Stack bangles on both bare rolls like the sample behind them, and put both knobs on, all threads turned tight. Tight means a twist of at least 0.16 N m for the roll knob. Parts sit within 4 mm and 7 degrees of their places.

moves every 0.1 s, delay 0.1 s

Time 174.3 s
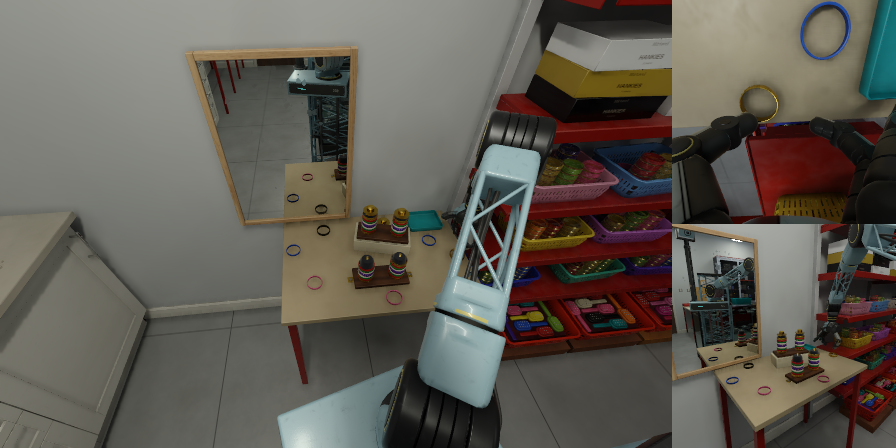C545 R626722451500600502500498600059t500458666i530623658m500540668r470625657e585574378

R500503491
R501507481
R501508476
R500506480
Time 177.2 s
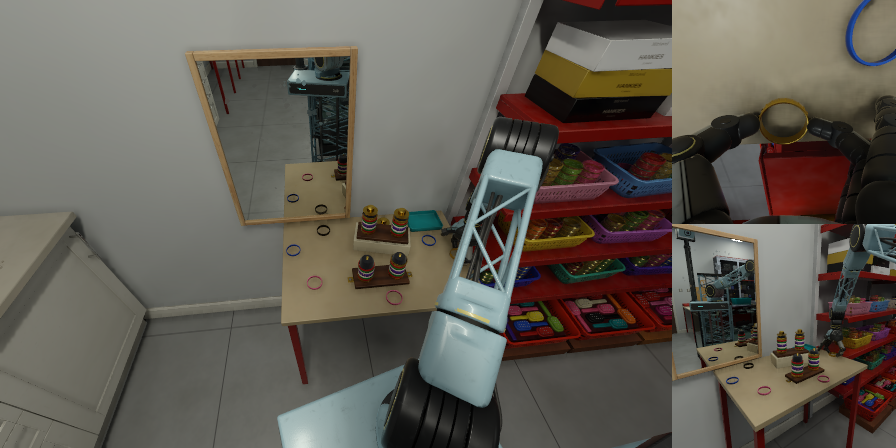C545 R626734443500600501500499600053t500460664i530609669m500537666r470608670e588577378

R499487500
R499478498r500503498
R497465496
R493456491
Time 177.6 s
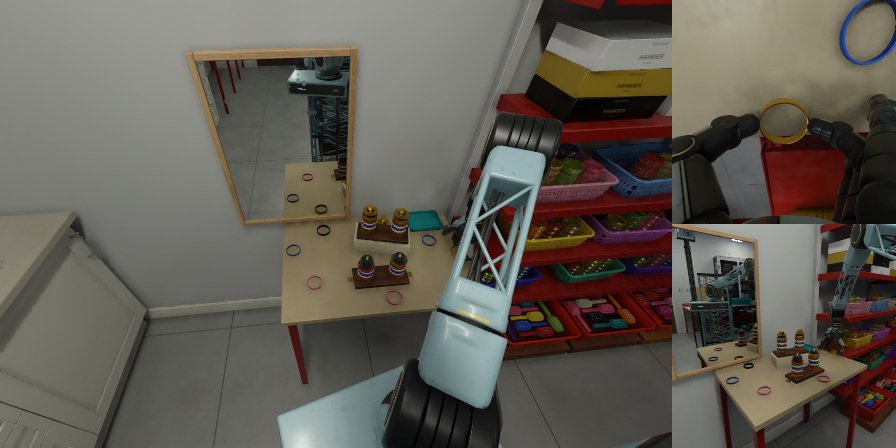C545 R626729442500600502500498600053t500460664i530604673m500537666r470604673e587573376

R487452486
R482451480
R476454476
R471457474
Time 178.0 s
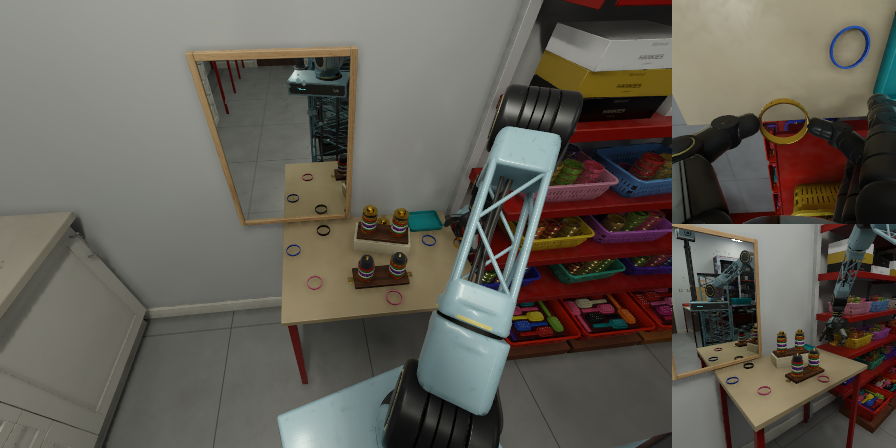C545 R621710437500600502500498600053t500461664i530603673m500537666r470604673e582556368

R466462473
R463466472
R459470472
R455473474
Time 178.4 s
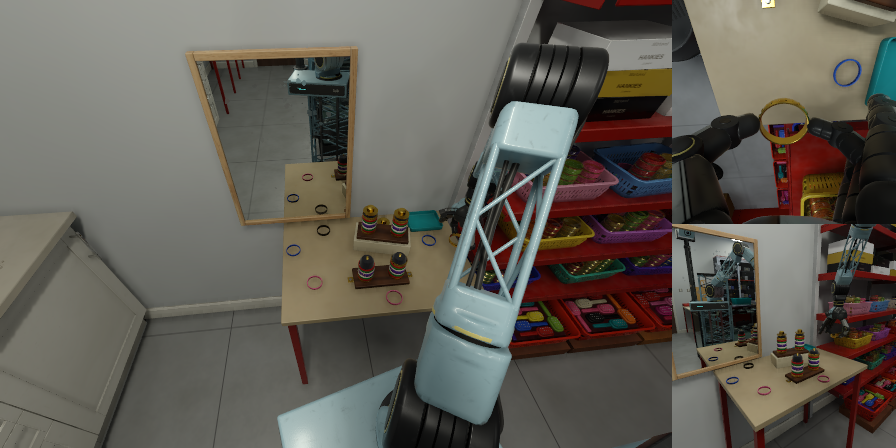C545 R608694426501600503500497600053t500461664i530603673m500537666r470604673e572539356

R452477476
R450480479
R448484481
R445487484
